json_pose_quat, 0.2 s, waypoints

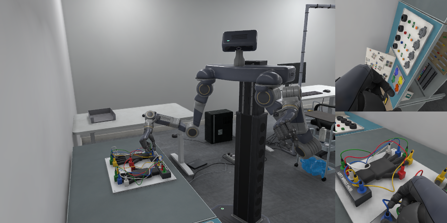R 427 -343 842, -9 51 -86, 98 18 0, 10, tips 15 29 124, 15 65 125, 7 43 74, -10 40 65, -22 39 60. L 321 447 1075, 20 61 -77, -95 31 0, 11, tips 15 -28 124, 15 -66 126, 6 -43 74, -10 -40 66, -22 -39 60. Base. Camera 1229 828 1451, -61 -76 -25, -77 63 -4
{"right": {"position": [0.427, -0.343, 0.842], "rotation": [0.204, -0.619, -0.739, -0.171], "gripper": 0.010, "thumb": [0.015, 0.029, 0.124], "index": [0.015, 0.065, 0.125], "middle": [0.007, 0.043, 0.074], "ring": [-0.010, 0.040, 0.065], "little": [-0.022, 0.039, 0.060]}, "left": {"position": [0.321, 0.447, 1.075], "rotation": [0.278, -0.552, 0.760, 0.200], "gripper": 0.011, "thumb": [0.015, -0.028, 0.124], "index": [0.015, -0.066, 0.126], "middle": [0.006, -0.043, 0.074], "ring": [-0.010, -0.040, 0.066], "little": [-0.022, -0.039, 0.060]}, "base": [0.000, 0.000, 0.000]}

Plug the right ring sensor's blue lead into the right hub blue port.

{"right": {"position": [0.426, -0.342, 0.876], "rotation": [0.205, -0.620, -0.737, -0.174], "gripper": 0.011, "middle": [0.006, 0.044, 0.074], "ring": [-0.010, 0.040, 0.066], "little": [-0.021, 0.039, 0.059]}, "left": {"rotation": [0.276, -0.557, 0.757, 0.199], "thumb": [0.015, -0.029, 0.124], "little": [-0.021, -0.039, 0.059]}}
